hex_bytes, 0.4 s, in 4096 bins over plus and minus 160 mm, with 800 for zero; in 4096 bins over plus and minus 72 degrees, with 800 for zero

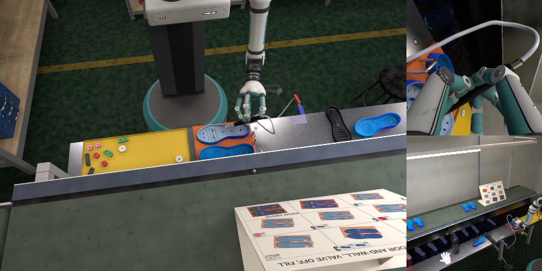R 176 888 492, -10 29 -95, -90 -44 -4, 16, tips 0 -10 139, 11 -10 141, 9 16 143, -7 18 144, -11 -9 141. Base. Camera 1035, 0 90 43, 100 0 0

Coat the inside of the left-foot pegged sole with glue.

9066B17BA7FF7FF8B4FED800800800800800800800800800800800800800800800800800800
